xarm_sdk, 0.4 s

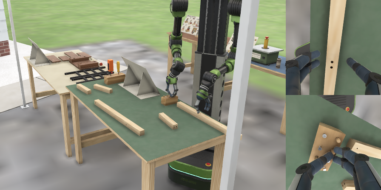R 258 -180 876, 18 17 -97, 5 98 18, 0, tips 0 -8 145, 12 9 147, -12 5 145. L 413 121 876, 0 9 -100, 87 -49 -5, 59, tips 0 38 145, 12 -38 147, -12 -38 146. Base. Camera 2385 701 1815, -81 -44 -38, -47 88 0
right.set_servo_cartesian([257.9, -179.6, 875.5, 169.5, 9.9, 175.2])
right.set_gripper_position(0)
right.move_thumb(0.0, -8.5, 144.6)
right.move_index(11.5, 9.2, 146.7)
right.move_middle(-11.5, 5.0, 145.0)
left.set_servo_cartesian([413.2, 121.5, 875.8, -177.3, -4.4, 60.5])
left.set_gripper_position(399)
left.move_thumb(0.0, 38.5, 145.3)
left.move_index(11.5, -37.8, 146.8)
left.move_middle(-11.5, -37.8, 146.2)
base.move(0.0, 0.0, 0.0)

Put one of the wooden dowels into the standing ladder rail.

right.set_servo_cartesian([257.8, -179.5, 897.6, 169.5, 9.9, 175.1])
right.set_gripper_position(3)
right.move_thumb(0.0, -6.7, 144.0)
right.move_index(11.5, 4.9, 145.2)
right.move_middle(-11.5, 5.4, 145.1)
left.set_servo_cartesian([413.3, 121.6, 875.8, -177.4, -4.3, 60.5])
left.set_gripper_position(404)
left.move_thumb(0.0, 38.7, 145.3)
left.move_index(11.5, -38.1, 146.8)
left.move_middle(-11.5, -38.2, 146.2)
base.move(-0.2, -0.1, 0.0)
